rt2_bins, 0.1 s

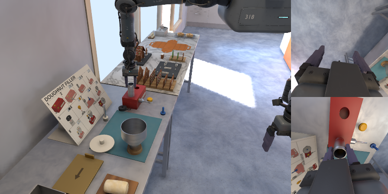R -153 -599 153, 0 0 -100, -8 100 0, 42. L 463 -5 270, 0 0 -100, 0 -100 0, 94. Base. Camera 1027 -455 827, -84 -4 -54, -5 100 0

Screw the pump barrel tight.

0 128 129 129 128 128 84 152 128 128 128 128 128 128 0 128 128 128
